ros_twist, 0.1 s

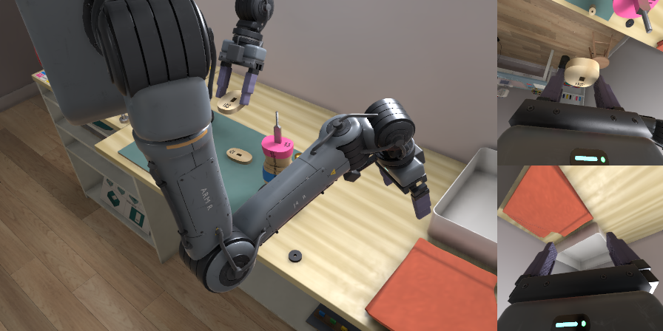R 469 -215 287, 34 0 -94, 0 100 0, 94. L 245 158 376, -46 -34 -82, 59 -81 0, 56. Base. Camera -22 -716 948, 24 72 -65, 93 -37 -7

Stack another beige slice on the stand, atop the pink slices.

right_twist: {linear: {x: 0.000, y: 0.000, z: 0.000}, angular: {x: 0.00, y: 0.00, z: 0.00}}
right_gripper: {position: 0.094}
left_twist: {linear: {x: 0.013, y: -0.009, z: -0.006}, angular: {x: -0.03, y: -0.01, z: 0.73}}
left_gripper: {position: 0.046}
cmd_vel: {linear: {x: 0.000, y: 0.000}, angular: {z: 0.00}}
